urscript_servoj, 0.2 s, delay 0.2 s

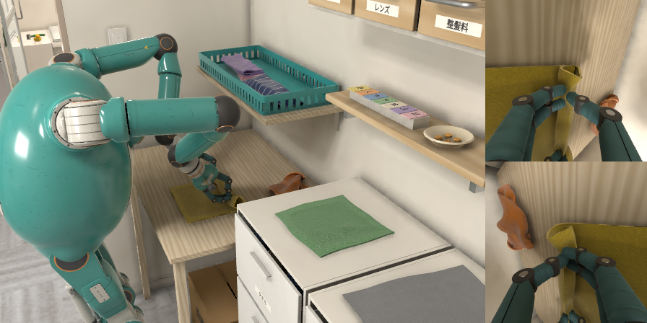R joints 95 29 -117 115 28 -72 -47, 434 -45 42, 64 4 -77, -77 0 -64, 0, tips 0 -5 142, 12 2 143, -12 7 146. L joints 105 31 -134 121 -159 62 148, 438 111 42, 64 -5 -77, 77 1 64, 0, tips 0 9 144, 12 -8 145, -12 -8 145. Torso joints 484. Base. Camera -68 -1414 868, 34 83 -43, 92 -39 -3
servoj([1.6494, 0.5068, -2.0352, 2.0155, 0.4896, -1.2540, -0.8267]) # right
rq_move(255) # right
set_thumb([0.000, -0.005, 0.142]) # right
set_index([0.012, 0.002, 0.143]) # right
set_middle([-0.012, 0.007, 0.146]) # right
servoj([1.8334, 0.5439, -2.3411, 2.1045, -2.7711, 1.0802, 2.5833]) # left
rq_move(255) # left
set_thumb([0.000, 0.009, 0.144]) # left
set_index([0.012, -0.008, 0.145]) # left
set_middle([-0.012, -0.008, 0.145]) # left
set_torso([0.484])
set_base([0.000, 0.000, 0.0000])

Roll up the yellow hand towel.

servoj([1.6510, 0.5132, -2.0299, 2.0076, 0.5231, -1.2181, -0.8461]) # right
set_thumb([0.000, 0.004, 0.138]) # right
set_index([0.012, -0.002, 0.142]) # right
set_middle([-0.012, -0.002, 0.141]) # right
servoj([1.8259, 0.5608, -2.3245, 2.0930, -2.7415, 1.0395, 2.5450]) # left
set_thumb([0.000, -0.003, 0.138]) # left
set_index([0.012, 0.001, 0.141]) # left
set_middle([-0.012, 0.000, 0.142]) # left
